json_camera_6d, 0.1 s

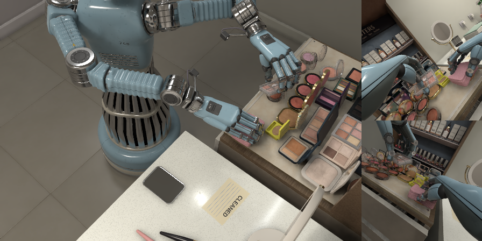R 180 15 1108, 30 40 86, 87 26 -42, 45, tips 25 95 120, 25 157 126, 6 157 127, -11 157 122, -28 156 103. L 289 -114 1083, 18 81 56, -43 -45 78, 48, tips 17 -57 129, 27 -121 128, 9 -122 128, -11 -127 122, -28 -130 106. Camera 934, 0 -57 -82
{"right": {"position": [0.180, 0.015, 1.108], "rotation": [0.396, -0.876, 0.274, 0.868, 0.261, -0.422], "gripper": 0.045, "thumb": [0.025, 0.095, 0.120], "index": [0.025, 0.157, 0.126], "middle": [0.006, 0.157, 0.127], "ring": [-0.011, 0.157, 0.122], "little": [-0.028, 0.156, 0.103]}, "left": {"position": [0.289, -0.114, 1.083], "rotation": [-0.884, 0.383, -0.269, -0.433, -0.449, 0.782], "gripper": 0.048, "thumb": [0.017, -0.057, 0.129], "index": [0.027, -0.121, 0.128], "middle": [0.009, -0.122, 0.128], "ring": [-0.011, -0.127, 0.122], "little": [-0.028, -0.130, 0.106]}}

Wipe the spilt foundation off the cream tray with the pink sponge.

{"right": {"position": [0.176, 0.016, 1.110], "rotation": [0.400, -0.875, 0.274, 0.870, 0.268, -0.414], "gripper": 0.031, "thumb": [0.025, 0.097, 0.119], "index": [0.025, 0.155, 0.127], "middle": [0.007, 0.156, 0.127], "ring": [-0.011, 0.157, 0.123], "little": [-0.028, 0.157, 0.103]}, "left": {"position": [0.290, -0.114, 1.083], "rotation": [-0.884, 0.383, -0.269, -0.433, -0.449, 0.782], "gripper": 0.034, "thumb": [0.018, -0.065, 0.128], "index": [0.027, -0.115, 0.127], "middle": [0.008, -0.118, 0.127], "ring": [-0.011, -0.127, 0.122], "little": [-0.028, -0.130, 0.106]}}
